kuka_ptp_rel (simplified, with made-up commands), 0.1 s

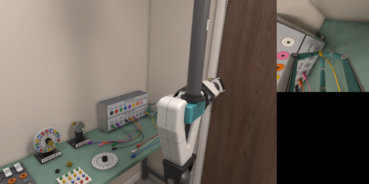R joints 38 86 -66 80 -80 12 -10, 605 -612 53, 75 -6 -66, -65 5 -75, 12, tips 0 -22 199, 7 3 199, -7 2 198. Torso joints 401. Base. Camera -272 614 716, 61 -74 -29, -77 -64 2

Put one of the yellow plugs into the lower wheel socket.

PTP_REL {A1 -0.06, A2 -0.28, A3 0.06, A4 -0.28, A5 0.69, A6 -0.25, A7 -0.98}
GRIP(24.4)
